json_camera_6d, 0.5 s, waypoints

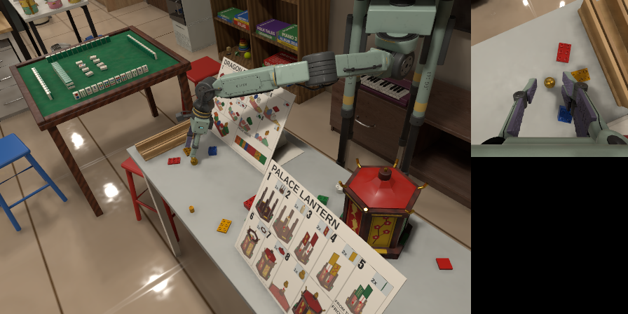R -159 -33 1322, -28 78 57, -19 -62 76, 46. Base. Camera 891, -11 -75 -65
{"arm": {"position": [-0.159, -0.033, 1.322], "rotation": [-0.941, -0.102, -0.323, -0.193, -0.624, 0.758], "gripper": 0.046}, "base": [0.000, 0.000, 0.000]}

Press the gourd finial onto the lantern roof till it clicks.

{"arm": {"position": [-0.156, -0.019, 1.334], "rotation": [-0.942, -0.096, -0.321, -0.193, -0.627, 0.755], "gripper": 0.038}, "base": [0.000, 0.000, 0.000]}
